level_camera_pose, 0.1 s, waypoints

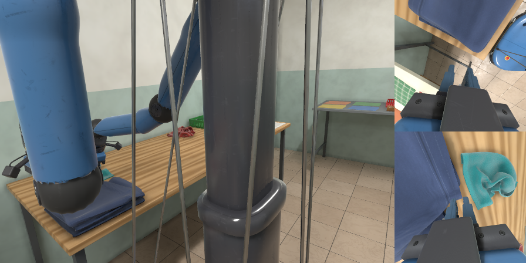R -468 405 953, -33 90 28, -55 -43 71, 15. L -464 337 635, -20 97 16, 87 25 -43, 27. Base. Camera 505, -1 26 97, 100 5 0
R383601488467590528445457571015 L384584409480597516587525457027 B500500500

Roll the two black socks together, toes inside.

R384598490468590528449459576020 L382583410482597514592522468030
